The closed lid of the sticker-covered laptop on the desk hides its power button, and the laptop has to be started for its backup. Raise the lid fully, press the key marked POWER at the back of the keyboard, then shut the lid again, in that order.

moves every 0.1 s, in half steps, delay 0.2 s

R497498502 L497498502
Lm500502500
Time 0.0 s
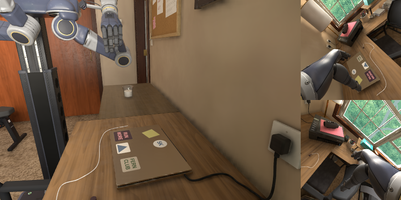C517 R391485361500600500520500402096t515488623i521606624m504606625r487607622l472604602e375486441 L458506433500600500479500598096t515512623i521394624m504394625r487393622l472396602e460517503

Li498500500m500519499r500511501l500502501
Li496500500m500544485r500542494l502524507
Li495500500m502555462r502563467l506554496
Lm502541456r503551448l507561468
Li498500500m502517469r502523457l505539455
Ll501510465
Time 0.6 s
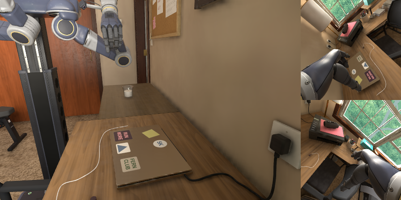C517 R391485361500600500520500402096t515488623i521606624m504606625r487607622l472604602e375486441 L458506433500600500479500598073t515512623i516395624m505452591r489457591l477450597e460516503

Lm500501494l500499484
Lt500499500i500501500m500500496r500499495
L497506495499498498500t500491501i500509501m500500497l501500497e494504506
L496518486498494497500t500487501i500511501e490504514
L495536473495488496500t500486499i500515495e482518509
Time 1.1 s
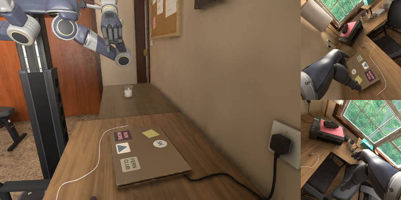C517 R391485361500600500520500402096t515488623i521606624m504606625r487607622l472604602e375486441 L458506433500600500479500598067t515509624i516398625m506456575r490460567l479461561e460517503

L494552457494482494500t500488493i500514489e481538493
L495566447493476493500t500487486i500514483e474556478
L493576440489472490500t501489485i501509488
L492580439488470489500t500495491i500504494
L491582442488468489500i500499500
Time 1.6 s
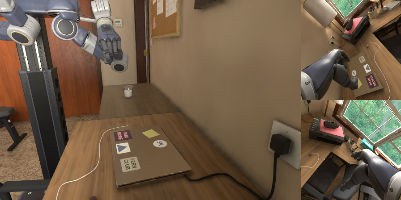C517 R391485361500600500520500402096t515488623i521606624m504606625r487607622l472604602e375486441 L458522420506600495461507592033t516487612i516422609m506456575r490460566l479461560e453528501

L493582445488468489500t500495498i500504498m500500498r500500499l500500499
L494582449490468488500t500497498i500501499m500500499r500501500l500500499
L496580453490466488500t500495499i500504499r500500499
L497578457488466489500t500501499i500499500m500500501r500500501l500500501e415550483
L497576462488468489500r500499500e433534491
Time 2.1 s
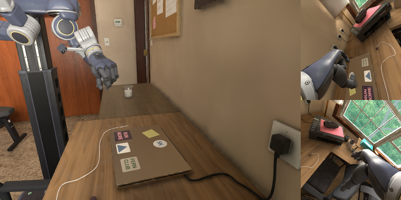C517 R391485361500600500520500402096t515488623i521606624m504606625r487607622l472604602e375486442 L457545405518598489437520575026t516482607i516425607m506456574r490460566l479461559e436545494

L496574467490468488500e461518494
L497572473490468488500i500499501e476512492
L500568478488468489500e479512485
L501566483488468489500r500501500e478514481
L501564487490468488500e477514475
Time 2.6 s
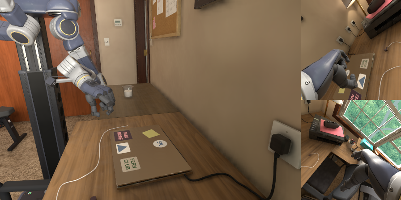C517 R391485361500600500520500402096t515488623i521606624m504606625r487607622l472604602e375486442 L458565396532594487420534550028t516483606i516423608m506456574r490459566l478461560e424551491

L502562492490466488500e473514472
L501560497488468489500e469514470
L500552500490476492500e474512478
L502542503495486496500e486508485
L502526503499494498500e493502493
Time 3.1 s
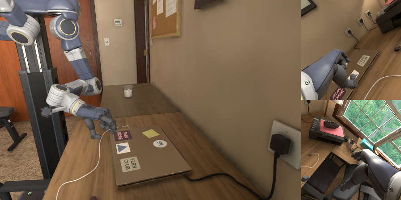C517 R391485361500600500520500402096t515488623i521606624m504606625r487607622l472604602e375486442 L459582394545589489414546522028t516483606i516423608m506456574r490460566l478461560e417555485

L499510503e497500495
hold
R497500502
hold
L498498501
hold
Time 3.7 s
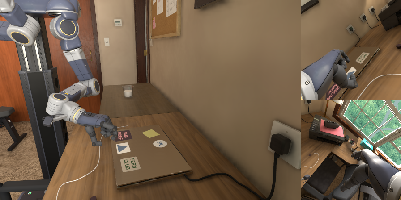C517 R391485361500600500520500402096t515488623i521606624m504606625r487607622l472604602e375486442 L460585394545589490414547520028t516483606i516423608m506456574r490460566l478461560e416555484

L497496502
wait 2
L498500501
L501512502
L505526504
L510538505
L513542506
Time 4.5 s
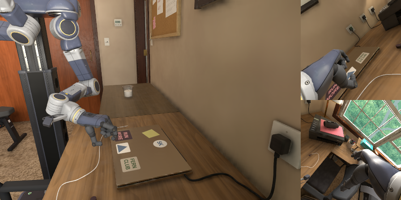C517 R391485361500600500520500402096t515488623i521606624m504606625r487607622l472604602e375486442 L460587394545589490414547520028t516483606i516423608m506456574r490460566l478461560e417555484

L517536508
L520524509
L521512508
L519502507
L513498506
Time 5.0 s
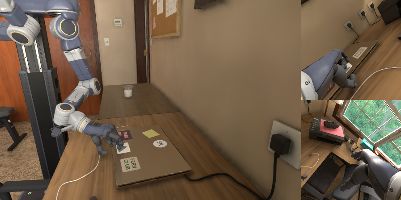C517 R391485361500600500520500402096t515488623i521606624m504606625r487607622l472604602e375486442 L465597396545588490414547520028t516483606i516423608m506456574r490460566l478461560e417555485

L510496505
L510494505t500499500e509498504
L508492505
L507488503t498497499
L506486506
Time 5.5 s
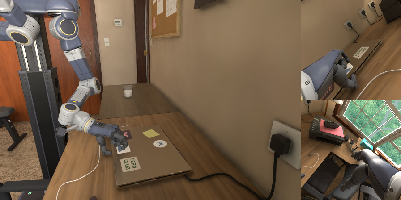C517 R391485361500600500520500402096t515488623i521606624m504606625r487607622l472604602e375486442 L467596396545589489414546520030t518485607i516423608m506456574r490460566l478461560e418554486

R497498502 L503480505
L503472505t497497498
L505464504499500498500
L506458506t496496498
L509444506500500496500
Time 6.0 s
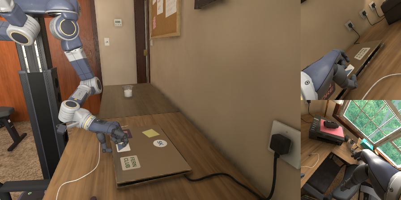C517 R391485361500600500520500402096t515488623i521606624m504606625r487607622l472604602e375486442 L468592396545589489414546520029t518484607i516423608m506456574r490460566l478461560e419554487

L514432508500498493500t497496497
L524418511500498493500t497496497e499500498
L533406515498498494500e496502498
L546404516497498492500t497497498e487504491
L555410520499498491500e479508482
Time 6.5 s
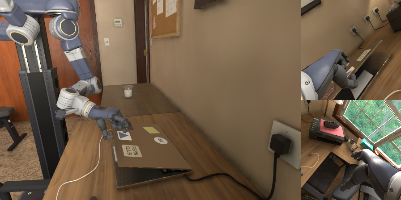C517 R391485361500600500520500402096t515488623i521606624m504606625r487607622l472604602e375486442 L471575397548587489415550519027t517482606i516423608m506456574r490460566l478461560e418554487

L564416523499496491500t497499499e471510473
L572424523499496491500e464512461
L574436527499498491500e501504476
L574446527499498491500e550492501
L577448524498498489500t498501500e577482513
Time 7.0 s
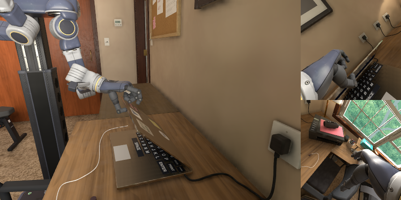C517 R391485360500600500520500402096t515488623i521606624m504606625r487607622l472604602e375486442 L486552402554584489418555517026t516481606i516423608m506456574r490460566l478461560e412556480

L584450527496498490500e579476516
L588456530497498492500t499501500e571474519
L590462530499498491500e562472520
L595472530499498491500e554472518
L596482532497498492500t500500499
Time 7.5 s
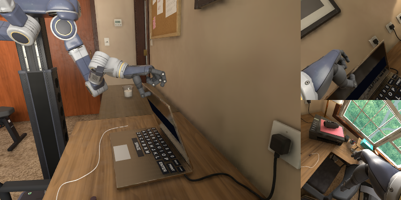C517 R391485361500600500520500402096t515488623i521606624m504606625r487607622l472604602e375486442 L509540408560580489422561515028t515483606i516423608m506456574r490460566l478461560e432550484

L590492530
L584500527
L572506523499498498500t501500500
L555510520
L542510514
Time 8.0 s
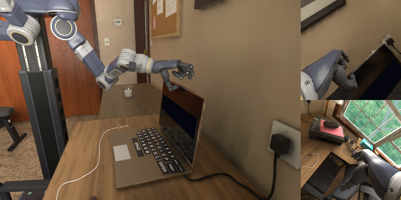C517 R391485361500600500520500402096t515488623i521606624m504606625r487607622l472604602e375486442 L534538416563577489424564513028t515482606i516423608m506456574r490460566l478461560e443543488

L534510512
L527510509
L520508509
L516506506
L513504506
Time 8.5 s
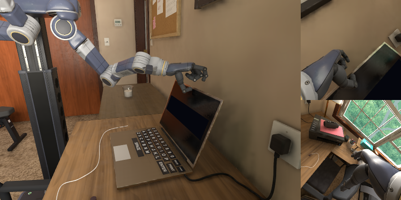C517 R391485361500600500520500402096t515488623i521606624m504606625r487607622l472604602e375486441 L544541419563577489424564512028t516483606i516423608m506456574r490460566l478461560e446540489

L508502505
hold
hold
hold
L487498499502500503500t499500500
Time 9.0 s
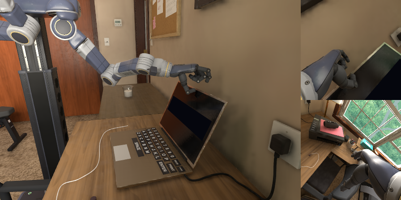C517 R391485361500600500520500402096t515488623i521606624m504606625r487607622l472604602e375486441 L547542419563577489424564512028t516483606i516423608m506456574r490460566l478461560e447540489

L470494493503500508500t499505503i499496503
L447488484503500512500t499509511i499488515
L427486475503500519500t500515517i499482517e504500488
L417488463504502526500t499523513i500478510e515496479
L416492454507504529500t501519505i501485501e527488471
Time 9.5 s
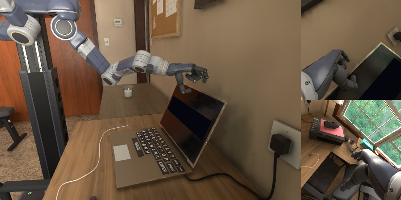C517 R391485361500600500520500402096t515488623i521606624m504606625r487607622l472604602e375486441 L539541417557582491419558513039t516489614i515414619m506456574r490460566l478461560e447540488

L422502448509504532500t501511500e535482461
L431512444507502533500t500505499
L438522440507502533500i500497499
L447530439507502533500e541466453
L457542440506502532500e538466455
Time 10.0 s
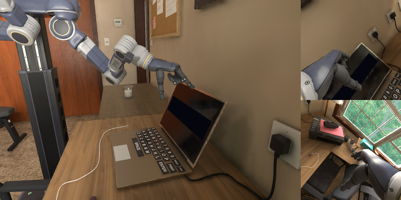C517 R391485361500600500520500402096t515488623i521606624m504606625r487607622l472604602e375486441 L516544402529596496406529518070t515512623i516399625m506456574r490460566l478461560e455536477

L466550443505502530500
L474556443505502530500e532462461
L477560446505504527500e563410479
L486552464503502519500e567388493
L496528490500500512500e538428500
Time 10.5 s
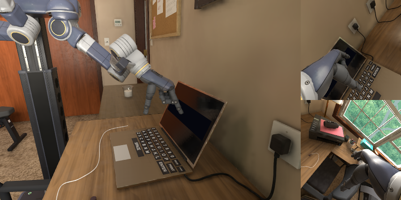C517 R391485361500600500520500402096t515488623i521606624m504606625r487607622l472604602e375486442 L506559385500600501402500522071t515512623i516396624m506456574r490460566l478461560e467523467

hold
L498498504
hold
hold
L498512497497498502500
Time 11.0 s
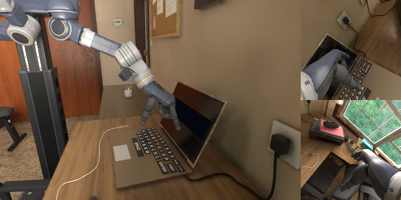C517 R391485361500600500520500402096t515488623i521606624m504606625r487607622l472604602e375486442 L506563384495600501403495522071t515512623i516396624m506456574r490460566l478461560e471514468

L497526492492498503500
L497540488485496507500e481540500
L498554485480496510500e473552503
L500560486477494512500e472548508
L504556491474494514500
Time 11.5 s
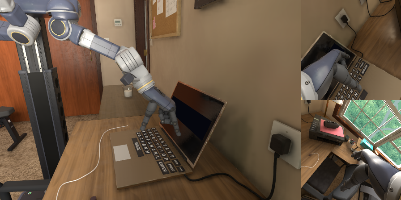C517 R391485361500600500520500402096t515488623i521606624m504606625r487607622l472604602e375486442 L505570381490599493402492520071t515512623i516396624m506456574r490460566l478461560e468521468

L504550495471494514500
L504542500473494513500
L504538502475494513500
L505534504479494511500
L502530503487496506500
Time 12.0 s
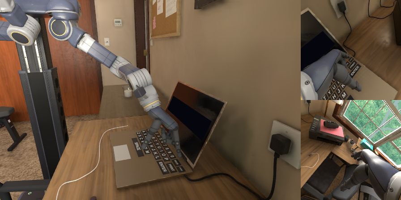C517 R391485361500600500520500402096t515488623i521606624m504606625r487607622l472604602e375486442 L506584378479593469403484518071t515512623i516396624m506456574r490460566l478461560e461531472

L498526501
L498520501
L498514501
L498512501
L497510502
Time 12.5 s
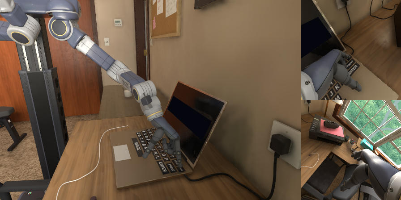C517 R391485361500600500520500402096t515488623i521606624m504606625r487607622l472604602e375486441 L507592377476589461403481517071t515512623i516396624m506456574r490460566l478461560e458534473

Li500498499
L497502502
L498488501i499497499
L498470504
L500444514
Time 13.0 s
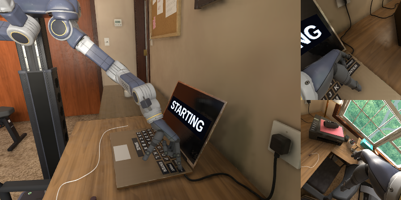C517 R391485361500600500520500402096t515488623i521606624m504606625r487607622l472604602e375486441 L507593378476589461403482517071t515512623i516397625m506456574r490460566l478461560e458534473

L503422527502500499500i500499500
L504412540503500498500i500501500
L507410548505502497500
L510412557507502496500
L512416564508502497500e502484532
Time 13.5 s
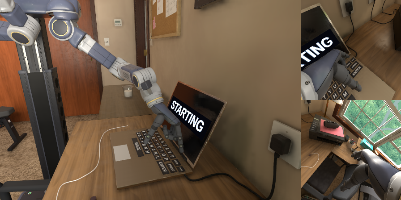C517 R391485361500600500520500402096t515488623i521606624m504606625r487607622l472604602e375486442 L508576384477590463403482516072t515512623i515395624m506456574r490460566l478461560e461528481

L514420567506500498500e493498526
L515422569505500497500e491504520
L517424572507502496500e498494523
L520426573508502497500e501488521
L524428572507500496500e504486517
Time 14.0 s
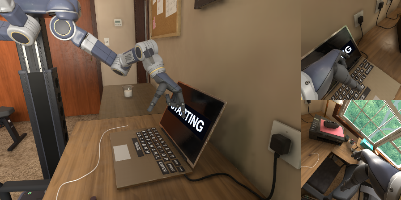C517 R391485361500600500520500402096t515488623i521606624m504606625r487607622l472604602e375486441 L512554402481593468402485516072t515512623i515395623m506456574r490460566l478461560e460527490

L526430571507500496500e508476521
L529436557507502496500e518464517
L536444541506502498500e523460509
L544458531504500500500e522462500
L552474526503500498500e518472491
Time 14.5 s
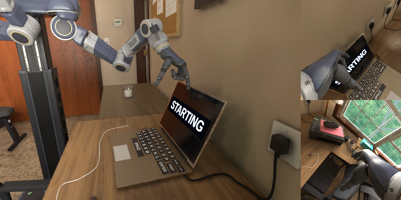C517 R391485361500600500520500402096t515488623i521606624m504606625r487607622l472604602e375486441 L520536420484595475402488516072t515512623i515395623m506456574r490460566l478461560e463519494

L551498520506500501500e514490477
L543520515507500507500e513500468
L524536508507500507500e506506475
L507542503506500506500e499510487
L494538502505500504500
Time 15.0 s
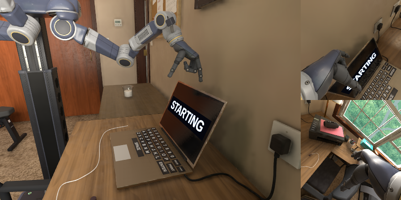C517 R391485361500600500520500402096t515488623i521606624m504606625r487607622l472604602e375486441 L533535425480596479403483516072t515512623i515395623m506456574r490460566l478461560e467516489

L488528500502500503500
L490514499501500502500
L496504500
hold
hold
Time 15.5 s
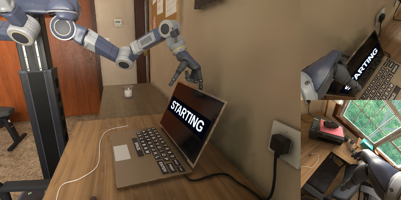C517 R391485361500600500520500402096t515488623i521606624m504606625r487607622l472604602e375486441 L532543425477596483403479515072t515512623i515395623m506456574r490460566l478461560e466518489

hold
hold
hold
hold
hold
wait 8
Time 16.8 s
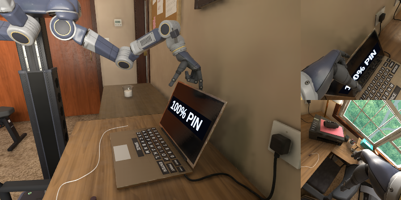C517 R391485361500600500520500402096t515488623i521606624m504606625r487607622l472604602e375486441 L533543425477596483403479515072t515512623i515395623m506456574r490460566l478461560e466518489

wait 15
L483498496
L470496493
L456488490
L445480488
L434478482500502500500i501505502
L426478481e492514498
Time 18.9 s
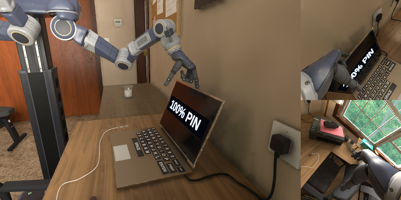C517 R391485361500600500520500402096t515488623i521606624m504606625r487607622l472604602e375486441 L525541423477596482403480515074t515512623i515390622m506456574r490460566l478461560e464520490

L416482480503504501500i501506503e491516494
L408488475i501507502e491516494
L403496474i500507502e489520493
L401504475501504502500e486524490
L401514475503504501500
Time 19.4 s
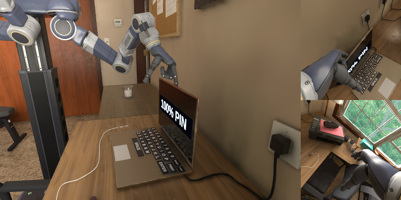C517 R391485361500600500520500402096t515488623i521606624m504606625r487607622l472604602e375486441 L502537416478596484403480516072t515512623i515394623m506456574r490460566l478461560e461525490

L404524476503504501500i501506502
L407534476i501508502
L410542477503502501500i501509503
L416552480503504501500i501508502
L423560480i500507502
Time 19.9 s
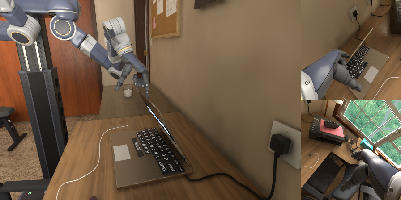C517 R391485361500600500520500402096t515488623i521606624m504606625r487607622l472604602e375486441 L477545410478597487404480518070t515512623i516399625m506456574r490460566l478461560e455533486

L430568483501502502500i500506501
L435574484503502501500
L444582486503504501500
L453584490
L462580493502502499500
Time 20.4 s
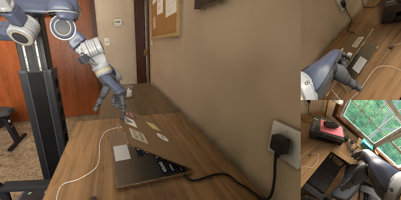C517 R391485361500600500520500402096t515488623i521606624m504606625r487607622l472604602e375486441 L459565404477597489404479521066t515512623i516406626m506456574r490460566l478461560e443544486

L473572496502502499500
L482562497
L488552500i500500501
L493538500i500496499
L496528500i500493498
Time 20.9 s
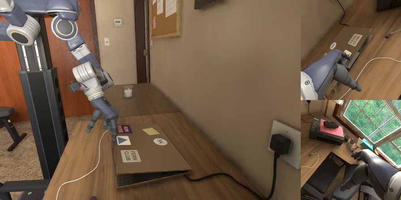C517 R391485361500600500520500402096t515488623i521606624m504606625r487607622l472604602e375486441 L452584403477597491405479522066t515512623i516406627m506456574r490460566l478461560e433548490

L497520502i500491497
L498512501i500489497
L498508501
L499506503i500493498
L499504503i499496498
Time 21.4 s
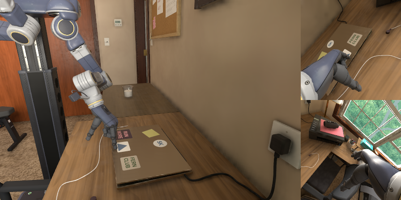C517 R391485361500600500520500402096t515488623i521606624m504606625r487607622l472604602e375486441 L452589403477597491405479522071t515512623i516396624m506456574r490460566l478461560e432548491

L498504501i499497499
L498504501
L497504502
L497506502i500501500e507496500
L498506501
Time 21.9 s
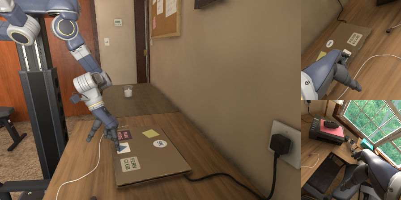C517 R391485361500600500520500402096t515488623i521606624m504606625r487607622l472604602e375486441 L452591403477597491405479522073t515512623i515392623m506456574r490460566l478461560e431548492

hold
L498500501i501503501
L497484502
L496460500501502502500i501503501
L491430501i500501501
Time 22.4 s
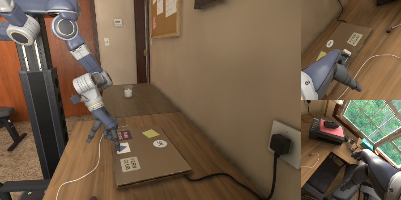C517 R391485361500600500520500402096t515488623i521606624m504606625r487607622l472604602e375486441 L452590403477597491404480522072t515512623i515394623m506456574r490460566l478461560e432548491

L485410498e517502468
L476406496e527500457
L471412495e530496450
L471432492
L475454494
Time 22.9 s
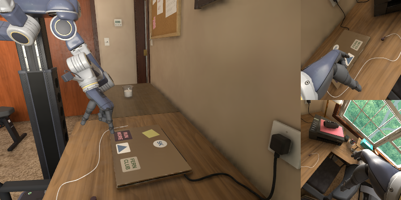C517 R391485361500600500520500402096t515488623i521606624m504606625r487607622l472604602e375486441 L448568402477597491405480522072t515512623i515395624m506456574r490460566l478461560e437548483

L485476498
hold
hold
hold
hold
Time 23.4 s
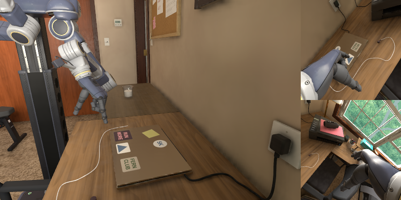C517 R391485361500600500520500402096t515488623i521606624m504606625r487607622l472604602e375486442 L445562401477597491405480522072t515512623i515395624m506456574r490460566l478461560e440547478

hold
hold
hold
hold
hold
